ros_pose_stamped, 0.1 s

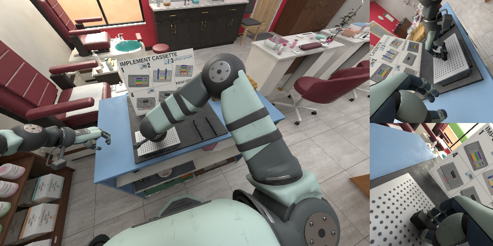R 463 37 60, 0 0 -100, 100 8 0, 10, tips 11 28 104, 19 51 105, 1 51 104, -8 37 47. L 426 241 142, 0 0 -100, -58 82 0, 22, tips 12 -22 105, 20 -57 105, 6 -57 106, -8 -34 55. Base. Camera 127 -16 594, 57 -16 -81, -26 -96 0
right_pose: {position: {x: 0.4635, y: 0.0374, z: 0.0602}, orientation: {x: 0.678, y: 0.735, z: 0.001, w: 0.001}}
right_gripper: {position: 0.0100}
right_thumb: {thumb_x: 0.0113, thumb_y: 0.0281, thumb_z: 0.1041}
right_index: {index_x: 0.0188, index_y: 0.0507, index_z: 0.1050}
right_middle: {middle_x: 0.0014, middle_y: 0.0507, middle_z: 0.1045}
right_ring: {ring_x: -0.0083, ring_y: 0.0365, ring_z: 0.0472}
left_pose: {position: {x: 0.4260, y: 0.2411, z: 0.1422}, orientation: {x: 0.303, y: -0.953, z: -0.001, w: 0.000}}
left_gripper: {position: 0.0221}
left_thumb: {thumb_x: 0.0123, thumb_y: -0.0221, thumb_z: 0.1047}
left_index: {index_x: 0.0198, index_y: -0.0566, index_z: 0.1053}
left_middle: {middle_x: 0.0057, middle_y: -0.0570, middle_z: 0.1057}
left_ring: {ring_x: -0.0084, ring_y: -0.0338, ring_z: 0.0550}
base: {forward: 0.0000, left: 0.0000, turn_left: 0.000}

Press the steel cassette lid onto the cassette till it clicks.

right_pose: {position: {x: 0.4634, y: 0.0372, z: 0.0642}, orientation: {x: 0.679, y: 0.734, z: 0.002, w: 0.001}}
right_gripper: {position: 0.0000}
right_thumb: {thumb_x: 0.0170, thumb_y: 0.0597, thumb_z: 0.0880}
right_index: {index_x: 0.0171, index_y: 0.0356, index_z: 0.0989}
right_middle: {middle_x: 0.0039, middle_y: 0.0358, middle_z: 0.0971}
right_ring: {ring_x: -0.0083, ring_y: 0.0366, ring_z: 0.0472}
left_pose: {position: {x: 0.4249, y: 0.2407, z: 0.1427}, orientation: {x: 0.303, y: -0.953, z: -0.001, w: -0.001}}
left_gripper: {position: 0.0226}
left_thumb: {thumb_x: 0.0124, thumb_y: -0.0220, thumb_z: 0.1047}
left_index: {index_x: 0.0198, index_y: -0.0566, index_z: 0.1054}
left_ring: {ring_x: -0.0084, ring_y: -0.0338, ring_z: 0.0545}
base: {forward: -0.0001, left: 0.0000, turn_left: 0.000}
